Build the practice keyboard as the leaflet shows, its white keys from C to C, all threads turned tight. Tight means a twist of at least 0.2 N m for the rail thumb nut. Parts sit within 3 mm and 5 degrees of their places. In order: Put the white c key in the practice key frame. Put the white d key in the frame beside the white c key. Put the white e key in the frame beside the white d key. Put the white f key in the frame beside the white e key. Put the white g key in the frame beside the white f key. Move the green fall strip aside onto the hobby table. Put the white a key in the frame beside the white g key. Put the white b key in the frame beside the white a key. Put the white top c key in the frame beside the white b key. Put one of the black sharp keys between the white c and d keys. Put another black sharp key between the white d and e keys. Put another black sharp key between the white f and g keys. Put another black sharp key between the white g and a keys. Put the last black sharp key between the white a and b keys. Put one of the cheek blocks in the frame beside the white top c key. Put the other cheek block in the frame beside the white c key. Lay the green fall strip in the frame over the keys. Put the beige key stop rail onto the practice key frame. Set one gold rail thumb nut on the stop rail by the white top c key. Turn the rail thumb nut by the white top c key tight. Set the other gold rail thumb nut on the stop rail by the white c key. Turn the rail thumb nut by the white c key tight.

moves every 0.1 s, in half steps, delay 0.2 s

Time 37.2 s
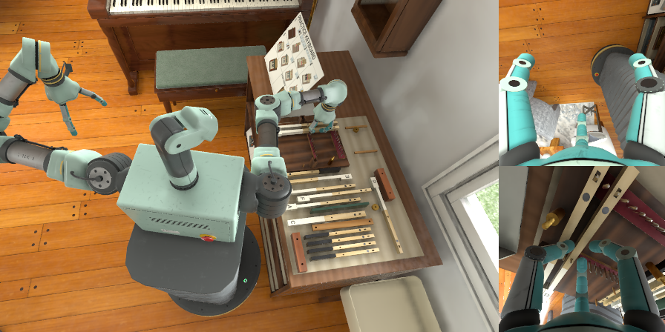C562 R589753437496600501514502401027t500478646i518511646m482511647e526694410 L365696404500600500584500554142t500582647i571459647m429459647e326668354

R490404457501500499500
R481424419
R469456387499500499500
R465478370
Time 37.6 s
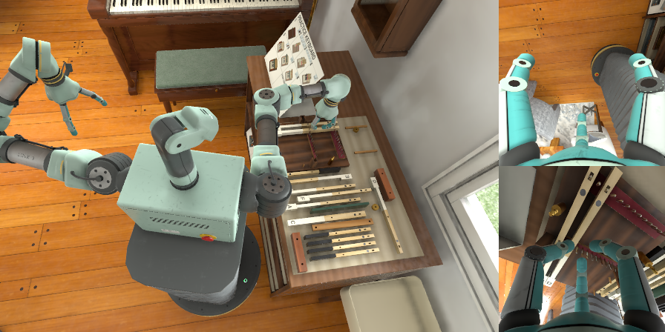C562 R587742433497600502514503401028t500478647i519511646m481511647e522686412 L365696404500600500584500554142t500582647i571459647m429459647e326668354

R463494363497500497500
R463504361
R465516362
R463526363496500499500
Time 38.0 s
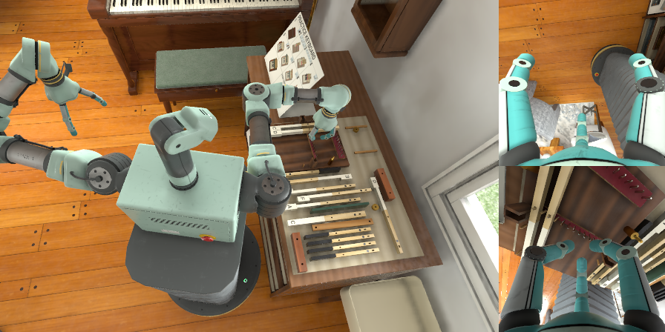C562 R582739413498600502514502401028t500478647i519511646m481511647e513682412 L365696404500600500584500554142t500582647i571459647m429459647e326668354

R465534365
R465538368
R468538376499500499500
R470534388499500499500
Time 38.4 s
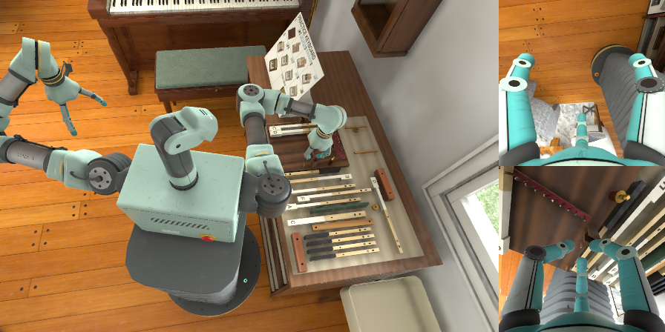C562 R577743395499600501514501401028t500478647i519511646m481511647e510683411 L365696404500600500584500554142t500582647i571459647m429459647e326668354

R478526414
R485518439
R492510464
hold
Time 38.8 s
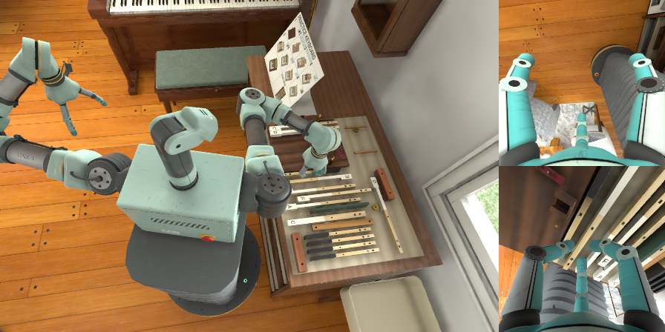C562 R572748379500600501514501401028t500478647i519511646m481511647e511687411 L365696404500600500584500554142t500582647i571459647m429459647e326668354

hold
hold
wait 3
R503532500
R503562500
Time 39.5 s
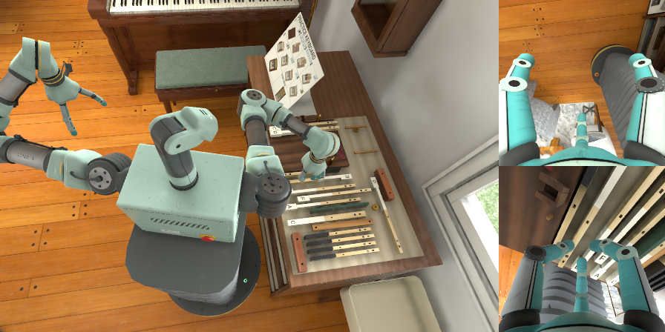C562 R571749376500600500514500401028t500478647i519511646m481511647e512689411 L365696404500600500584500554142t500582647i571459647m429459647e326668354

R501580499
R501572499
R501556499
R501540499
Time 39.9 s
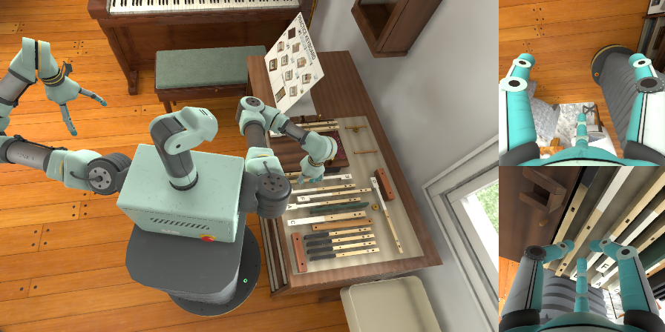C562 R571759376500600500514500401028t500478647i519511646m481511647e510699408 L365696404500600500584500554142t500582647i571459647m429459647e326668354

R500524497
R500512497
hold
hold
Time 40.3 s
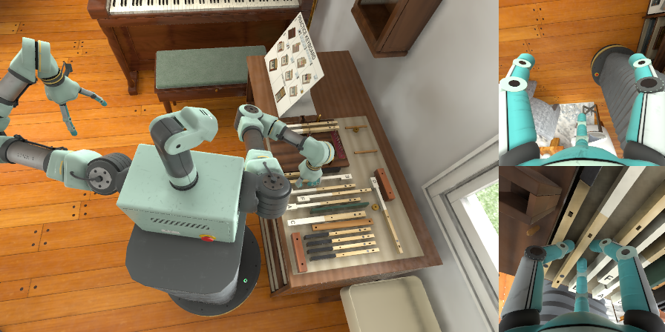C562 R571764376500600500514500401028t500478647i519511646m481511647e510703407 L365696404500600500584500554142t500582647i571459647m429459647e326668354

Rt500499500
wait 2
Rt500508500i494496500m507496500
Rt500511500i491494500m509495500
Rt500502499i496498499m505497498
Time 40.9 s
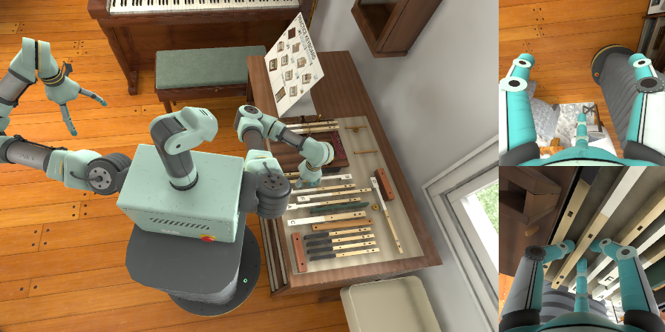C562 R571765376500600500514500401028t500478646i519511646m481511647e509704406 L365696404500600500584500554142t500582647i571459647m429459647e326668354

Rt500508494i488493492m512492491
Rt500518488i479486483m522485482
Rt500525484i476484479m525484479
R501494499i483485486m517485485
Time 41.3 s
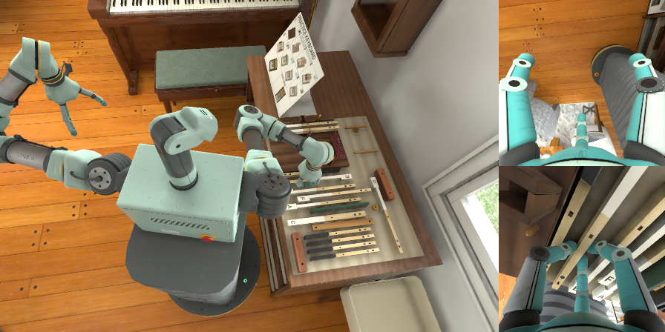C562 R571765376500600500514500401011t500483645i509507643m491507643e509704406 L365696404500600500584500554142t500582647i571459647m429459647e326668354

R501486499i480485483m521484482
R501464499t500524486
R501436499
R503408500
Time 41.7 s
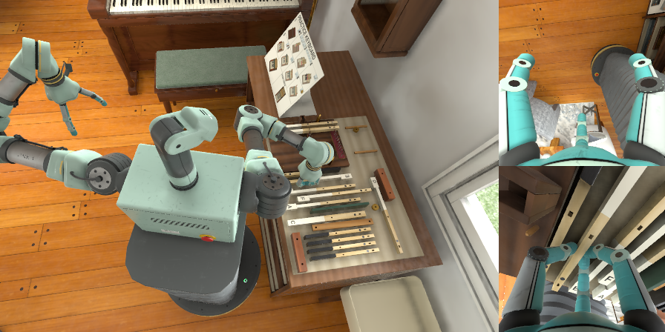C562 R571764376500600500514500401007t500484645i506507641m495507642e509703406 L365696404500600500584500554142t500582647i571459647m429459647e326668354

R503390497
R503380497
R501378496e508356518 Le500500503
R501398496e504366511
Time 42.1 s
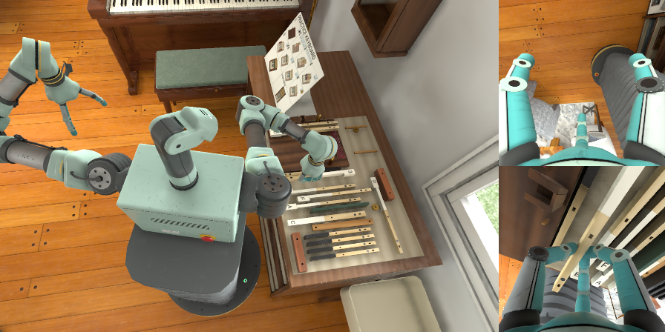C562 R571753376500600500514500401007t500484645i506507642m495507642e511692410 L365696404500600500584500554142t500582647i571459647m429459647e326668354

R501432496e498406506
Re496452502
hold
R503496500
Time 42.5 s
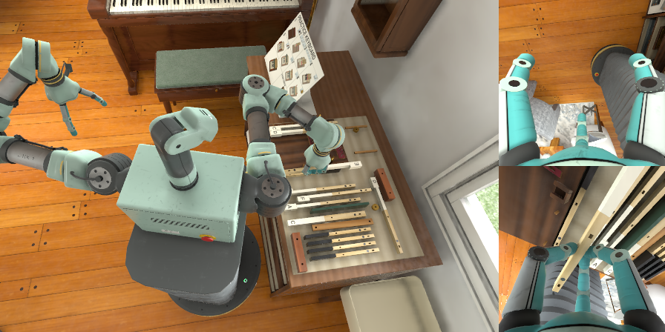C562 R571736376500600500514500401007t500484645i506507642m495507642e513671412 L365696404500600500584500554142t500582647i571459647m429459647e326668354

hold
hold
B501501497
B503502487
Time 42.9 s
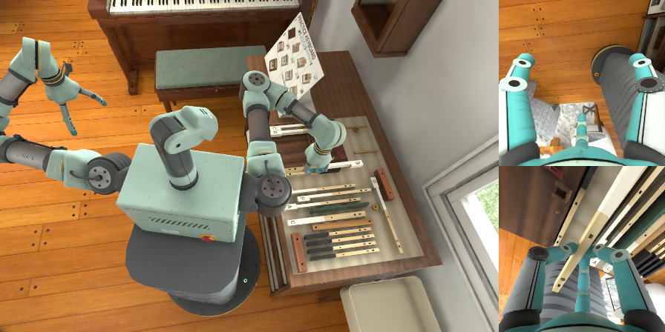C562 R571735376500600500514500401007t500484645i506507642m495507642e513670412 L365696404500600500584500554142t500582647i571459647m429459647e326668354

B507505472
B511507457
B515509445
B518511435
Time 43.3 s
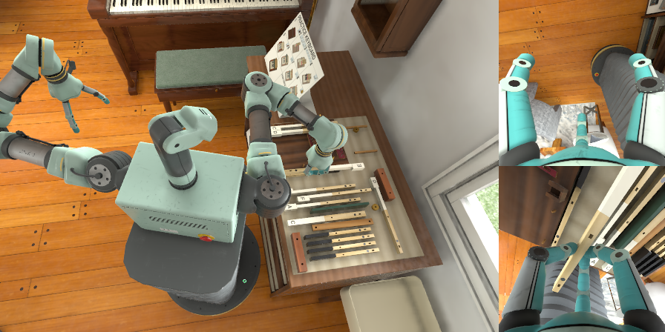C562 R573735373500600500510500401007t500484645i506507642m495507642e516670412 L367696409501600500586500551142t500582647i571459647m429459647e327668361

B520512428
B521513424
B521513423
B520512425
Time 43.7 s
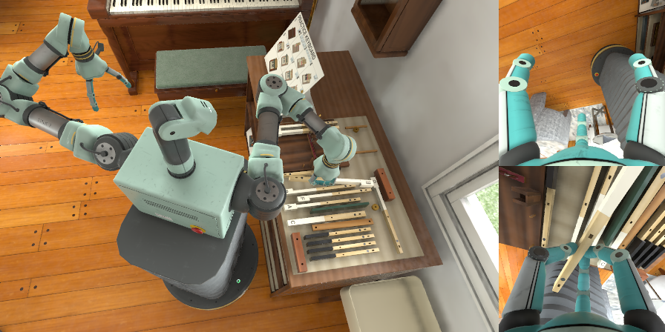C562 R578735360500600500490500400007t500484645i506507642m495507642e532670408 L384696437500600499595500533142t500582647i571459647m429459647e337668402

B519511430
B517510439
B514509450
B510506463
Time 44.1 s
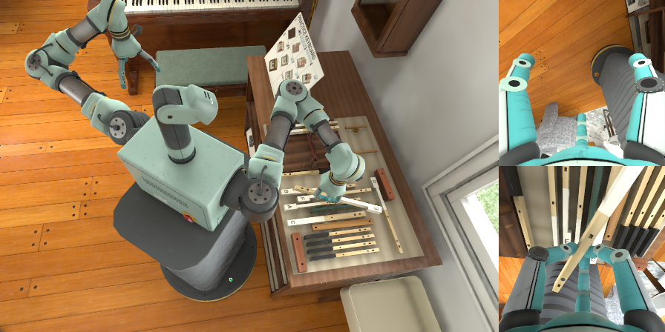C562 R581735346500600500472500404007t500484645i506507642m495507642e543670404 L405696458500600499599500514142t500582647i571459647m429459647e349668429

B505504478
hold
hold
hold
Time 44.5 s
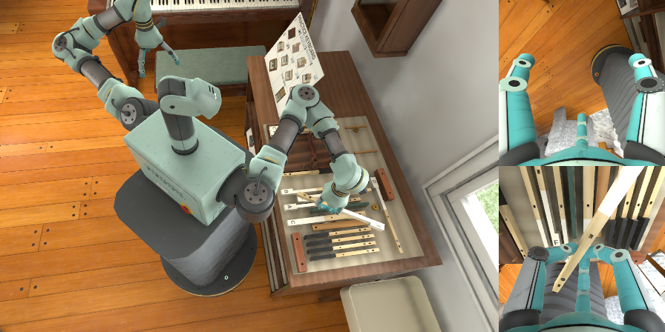C562 R581735338500600500461500408007t500484645i506507642m495507642e550670399 L419696470500600499600500503142t500582647i571459647m429459647e360668446

hold
R502498500498500500500
hold
hold
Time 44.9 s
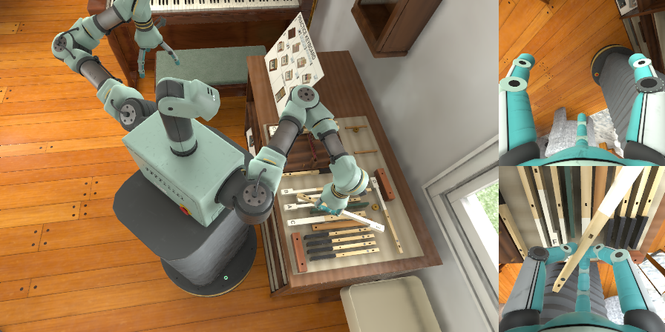C562 R581735338500600500461500408007t500484645i506507642m495507642e550670399 L419696469500600500600500503142t500582647i571459647m429459647e360668446

R499498496
hold
hold
hold
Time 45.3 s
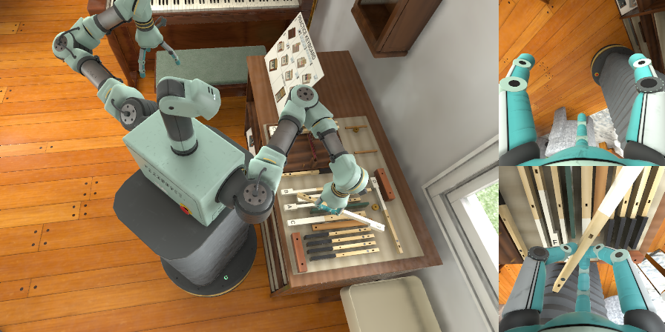C562 R581735338500600500461500408007t500484645i506507642m495507642e550670400 L419696469500600500600500503142t500582647i571459647m429459647e360668446

B500500498
B499502493
B499503488
B499503490
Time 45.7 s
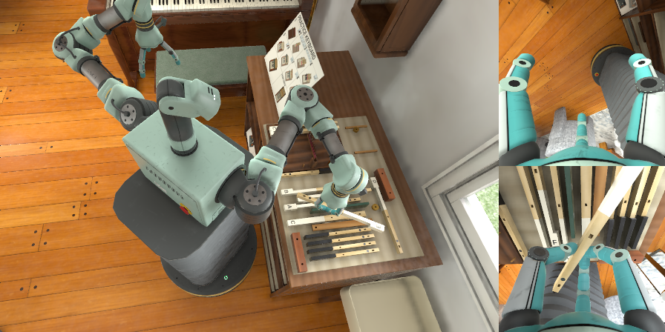C562 R581735338500600499460500408007t500484645i506507642m495507642e550671399 L419696469500600500600500503142t500582647i571459647m429459647e360668446

hold
hold
hold
hold
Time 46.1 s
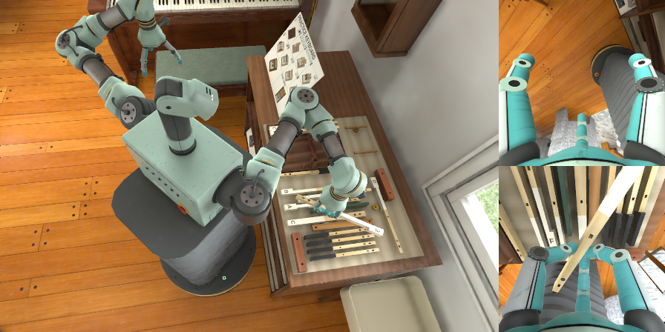C562 R580735335500600500458500409007t500484645i506507642m495507642e550670398 L421696471500600499600500500142t500582647i571459647m429459647e362668449

B500500505
B500500516
B500500531
B500500545
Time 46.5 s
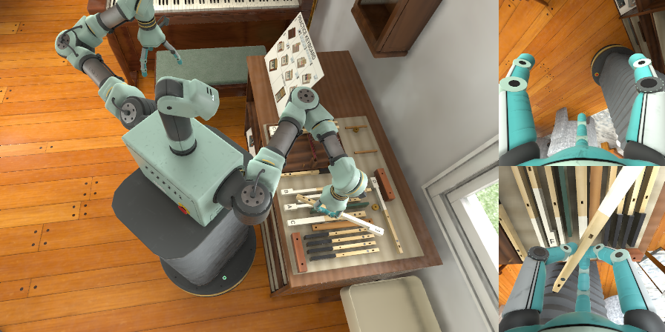C562 R580735336500600500459500409007t500484645i506507642m495507642e550670398 L420696470500600500600500501142t500582647i571459647m429459647e361668449

B500500556
B500500565
B500500572
B501501577
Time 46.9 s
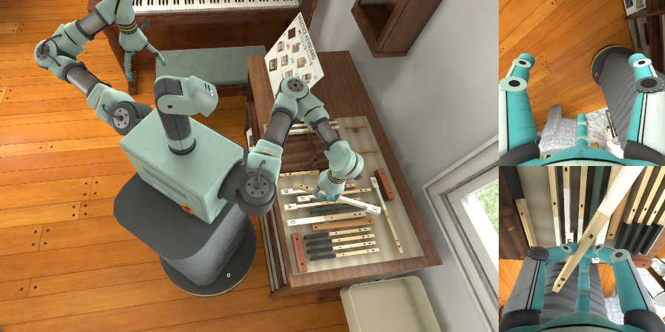C562 R579735352500600500472500404007t500484645i506507642m495507642e542670408 L403696464500600500599500515142t500582647i571459647m429459647e350668436

B501501579
B500500578
B500500573
B500500566
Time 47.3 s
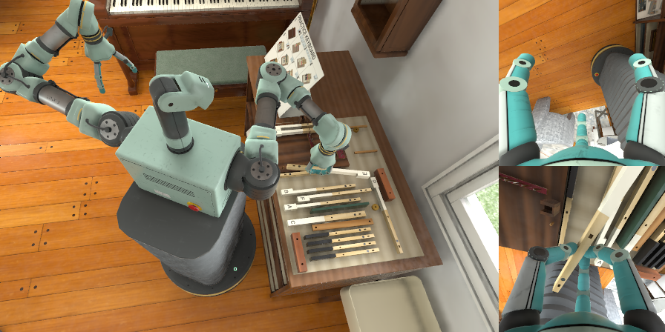C562 R573735382500600499496499400007t500484645i506507642m495507642e522670427 L375696446501600500592500539142t500582647i571459647m429459647e328668403

B500500557
B500500546
B500500532
B500500517
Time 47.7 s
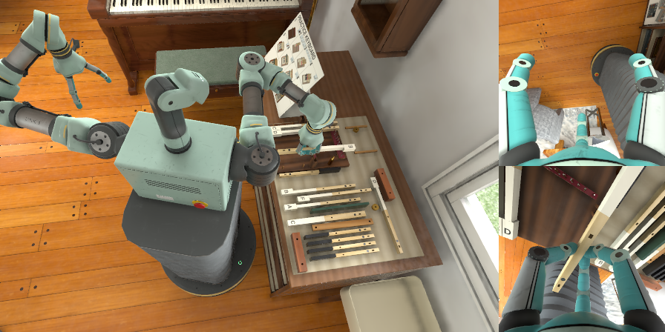C562 R566735398500600500512499401007t500484645i506507642m495507642e510671435 L360696431501600500585500552142t500582647i571459647m429459647e321668384

hold
hold
hold
hold
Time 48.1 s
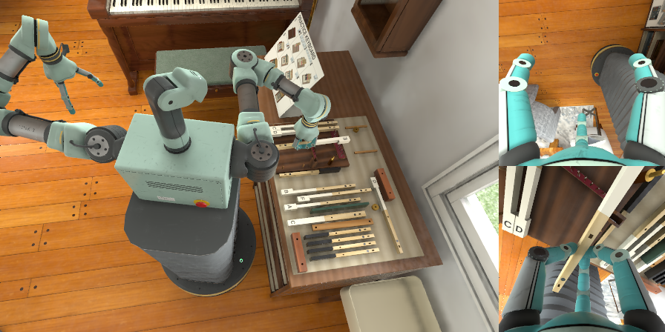C562 R564735403500600499516499401007t500484645i506507642m495507642e504671438 L356696426500600500583500556142t500582647i571459647m429459647e319668375

hold
R509498508500528500500
R518498516500558500500
R525498523500582500500
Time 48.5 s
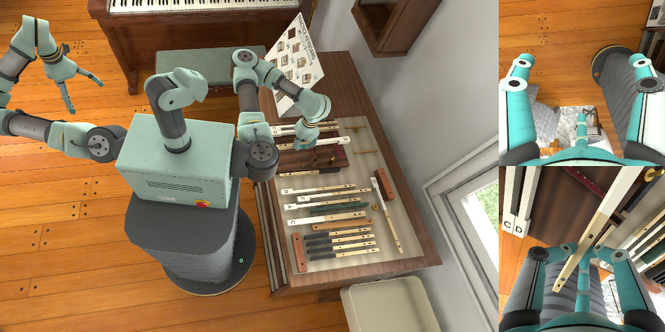C562 R564735403500600500516500401007t500484645i506507642m495507642e504670438 L356696426500600500583500556142t500582647i571459647m429459647e319668375

R525498526501592499500
R525498526501594499500
R525498526501594499500
R528498529501596499500
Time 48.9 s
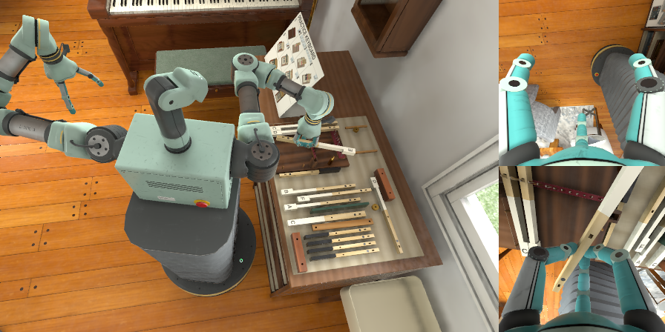C562 R567735406500600499475499403007t500484645i506507642m496507642e505674438 L356696426500600500583500556142t500582647i571459647m429459647e319668375

R531498531501596499500
R531500534501596499500
R530500533501596499500
R530498533501596499500
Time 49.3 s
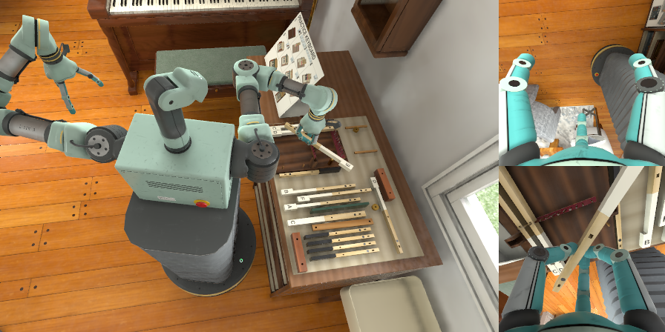C562 R571735411501600500431500428007t500484645i506507642m496507642e506681438 L356696426500600500583500556142t500582647i571459647m429459647e319668375

R528498531501596499500
R530498530500596500500
R528498529500596500500
R528500529500596500500
